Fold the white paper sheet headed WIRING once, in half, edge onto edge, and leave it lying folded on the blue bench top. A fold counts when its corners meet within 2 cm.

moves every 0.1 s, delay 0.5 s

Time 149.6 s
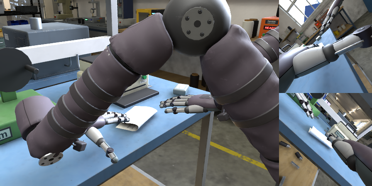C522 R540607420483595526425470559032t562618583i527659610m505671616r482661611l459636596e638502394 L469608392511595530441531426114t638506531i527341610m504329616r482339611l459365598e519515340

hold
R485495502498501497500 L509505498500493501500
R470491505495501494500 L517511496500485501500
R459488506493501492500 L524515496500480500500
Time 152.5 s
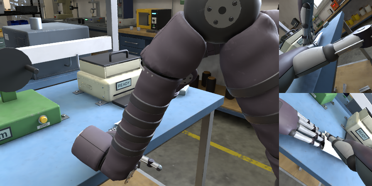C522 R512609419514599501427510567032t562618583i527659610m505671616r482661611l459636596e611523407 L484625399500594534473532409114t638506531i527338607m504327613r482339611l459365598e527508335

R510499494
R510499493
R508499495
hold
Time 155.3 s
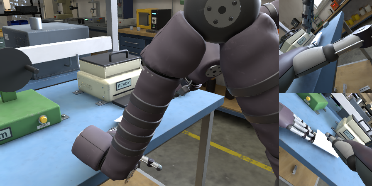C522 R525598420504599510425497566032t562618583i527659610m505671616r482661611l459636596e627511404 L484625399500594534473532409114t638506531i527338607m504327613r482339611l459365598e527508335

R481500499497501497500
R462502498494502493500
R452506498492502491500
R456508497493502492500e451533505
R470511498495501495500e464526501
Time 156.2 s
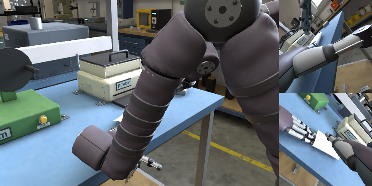C522 R519599420509599505426503567032t562618583i527659610m505671616r482661611l459636596e621515406 L484625399500594534473532409114t638506531i527338607m504327613r482339611l459365598e527508335

R506514497
R509509496
R511506496
R511503495500500501500
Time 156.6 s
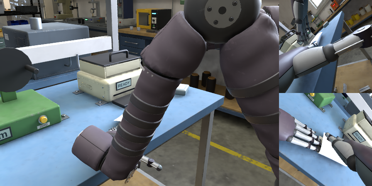C522 R511603420514599501427510567032t562618583i527659610m505671616r482661611l459636596e612522407 L484625399500594534473532409114t638506531i527338607m504327613r482339611l459365598e527508335

R511502494
R512502493501500501500
R512501493
R512502493502500502500
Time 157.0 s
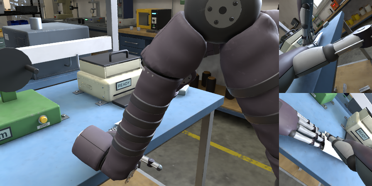C522 R512609419515599501427510568032t562618583i527659610m505671616r482661611l459636596e611523407 L484625399500594534473532409114t638506531i527338607m503327613r482339611l459365598e527508335

R511503494502500503500
R511504494503500504500
R511505494504499504500
R511507494505500505500
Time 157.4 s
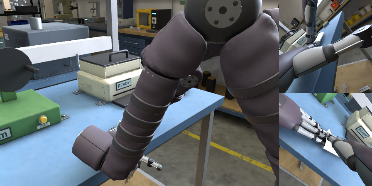C522 R515610417514599501427509568032t562618583i527659610m505671616r482661611l459636596e614520406 L484625399500594534473532409114t638506531i527338607m503327613r482339611l459365598e527508335

R510507495505500505500
R507506496504500504500
hold
hold
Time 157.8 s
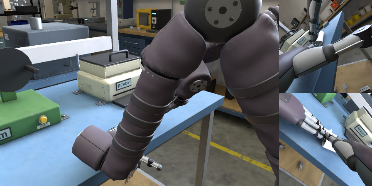C522 R518611416511599503427505568032t562618583i527659610m505671616r482661611l459636596e616517405 L484625399500594534473532409114t638506531i527338607m503327613r482339611l459365598e527508335

hold
hold
hold
R498495502498500498500
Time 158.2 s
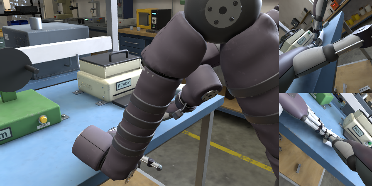C522 R521614414505599509427498568032t562618583i527659610m505671616r482661611l459636596e618515401 L484625399500594534473532409114t638506531i527338607m503327613r482339611l459365598e527508335

R495491503496500495500
R493488505494500494500
R492487505494500495500
R493486505495500496500
R494485504497500497500
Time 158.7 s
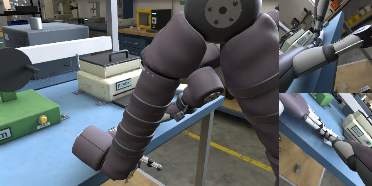C522 R521614414505599510426497568032t562618583i527659610m505671616r482661611l459636596e618514401 L484625399500594534473532409114t638506531i527338607m503327613r482339611l459365598e527508335

R495482504498500498500
R496480504499500498500e499500499
R498478503
R502479502500500500500
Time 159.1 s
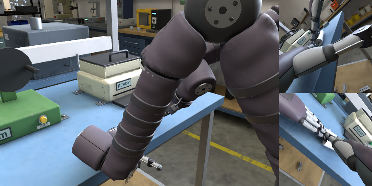C522 R519611415510599504427505568032t562618583i527659610m505671616r482661611l459636596e617517404 L484625399500594534473532409114t638506531i527338607m503327613r482339611l459365598e527508335

R510481503502499503500
R520484506504498505500
R530486508507498508500
R535488509508497509500
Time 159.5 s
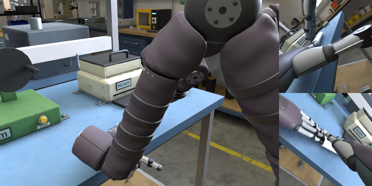C522 R517606417513599501427509567032t562618583i527659610m505671616r482661611l459636596e616518406 L484625399500594534473532409114t638506531i527338607m503327613r482339611l459365598e527508335

R528492507506498507500
hold
hold
hold
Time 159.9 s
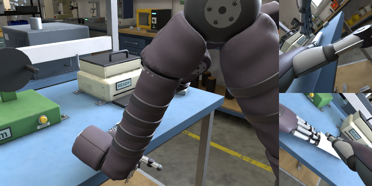C522 R518600418512599502426508567032t562618583i527659610m505671616r482661611l459636596e621515405 L484625399500594534473532409114t638506531i527338607m503327613r482339611l459365598e527508335

hold
R507494500 L501496499
R511488500 L501491499
R515484500 L500490497
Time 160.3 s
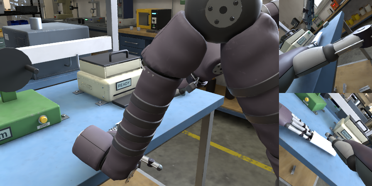C522 R528597421503599510424495565032t562618583i527659610m505671616r482661611l459636596e632508403 L484625399500594533473532409114t638506531i526338607m503327613r482339611l459365598e527508335

R516483500 L499491494
R517483501 L496494488
R517483501 L493496481
R517482501 L490497476
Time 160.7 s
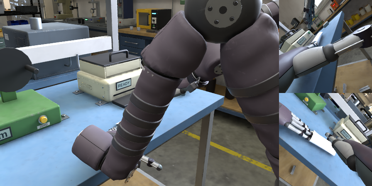C522 R528596421503599510424495565032t562618583i527659610m505671616r482661611l459636596e632508403 L484624399500594533473532409114t638506531i527339608m504327614r482339611l459365598e527508335

R517482500 L488494474
R517483501 L486485473
R516483501 L485474474
R512488500 L485464476
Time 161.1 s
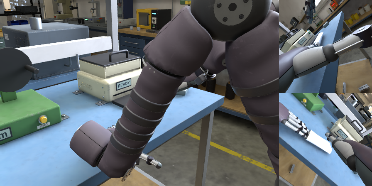C522 R533591422503599511424495565032t562618583i527659610m505671616r482661611l459636596e638506403 L483622397499595532473530409114t638506531i527341610m504329616r482339611l459365598e529507332

L485458478
L486451481
L487445483
L488440486
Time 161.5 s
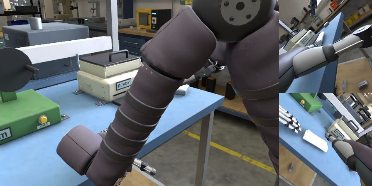C522 R539585422503599511424495565032t562618583i527659610m505671616r482661611l459636596e645504402 L479619389499595532473531409114t638506531i527341610m504329616r482339611l459365598e529507329

L489441489
L493457493
L497476496
hold
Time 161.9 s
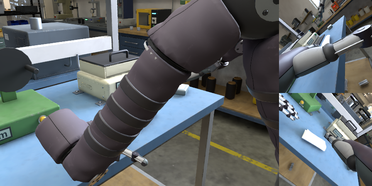C522 R541583422503599510424495565032t562618583i527659610m505671616r482661611l459636596e648503401 L474605382499595532473530409114t638506531i527341610m504329616r482339611l459365598e533505321

hold
hold
hold
hold
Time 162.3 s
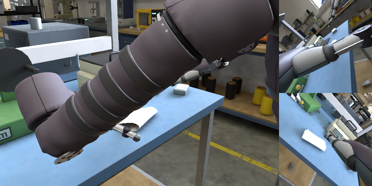C522 R541583422503599510424496565032t562618583i527659610m505671616r482661611l459636596e648503401 L470588378499595532473530409114t638506531i527341610m504329616r482339611l459365598e539503313

hold
hold
hold
hold
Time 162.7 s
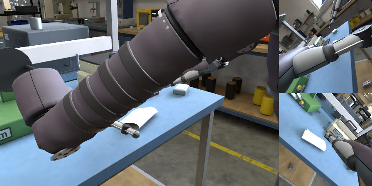C522 R541583422503599510424496565032t562618583i527659610m505671616r482661611l459636596e648503401 L470587378499595532473530409114t638506531i527341610m504329616r482339611l459365598e539503312

hold
hold
hold
hold
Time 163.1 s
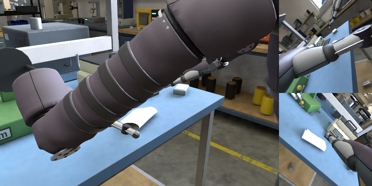C522 R541583422503599510424495565032t562618583i527659610m505671616r482661611l459636596e648503401 L470587378499595532473530409114t638506531i527341610m504329616r482339611l459365598e539503312

done
